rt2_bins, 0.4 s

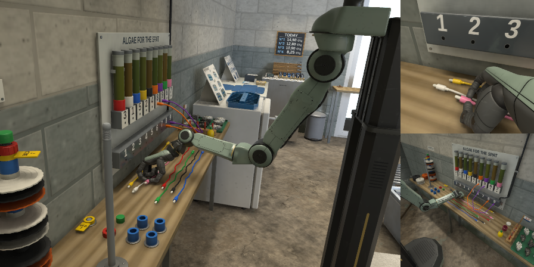R 720 15 751, 4 51 -86, 100 -5 1, 0, tips 22 47 127, 25 74 129, 8 52 78, -14 50 71. Camera 252 1183 1400, 20 -93 -31, -97 -23 5

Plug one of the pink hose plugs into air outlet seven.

0 126 128 137 128 128 128 255 126 122 133 127 133 132 128 129 127 128 130 125
